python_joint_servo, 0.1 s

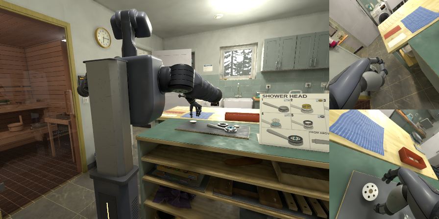R joints 72 24 -75 70 -143 81 -104, 700 -178 80, -1 0 -100, 87 -49 -1, 63, tips 15 8 125, 24 86 125, 6 86 125, -10 40 66, -21 39 60. L joints 72 59 -35 111 67 -102 37, 522 319 327, 0 0 -100, -100 0 0, 0, tips 33 -78 95, 29 -110 122, 5 -40 64, -10 -38 59, -22 -37 55. Torso joints 764. Base. Camera -569 -385 345, 92 34 -16, 34 -94 -3
right.servo_j([1.255, 0.421, -1.303, 1.228, -2.501, 1.421, -1.821])
right.gripper.move(0.063)
right.move_thumb(0.015, 0.008, 0.125)
right.move_index(0.024, 0.086, 0.125)
right.move_middle(0.006, 0.086, 0.125)
right.move_ring(-0.010, 0.040, 0.066)
right.move_little(-0.021, 0.039, 0.060)
left.servo_j([1.254, 1.024, -0.618, 1.935, 1.175, -1.781, 0.641])
left.gripper.move(0.000)
left.move_thumb(0.033, -0.078, 0.095)
left.move_index(0.029, -0.110, 0.122)
left.move_middle(0.005, -0.040, 0.064)
left.move_ring(-0.010, -0.038, 0.059)
left.move_little(-0.022, -0.037, 0.055)
torso.move(0.764)
base.move(0.000, 0.000, 0.000)

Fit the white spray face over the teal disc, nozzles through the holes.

right.servo_j([1.249, 0.371, -1.315, 1.162, -2.518, 1.389, -1.814])
right.move_thumb(0.015, 0.007, 0.125)
right.move_index(0.023, 0.085, 0.125)
left.move_little(-0.021, -0.037, 0.055)
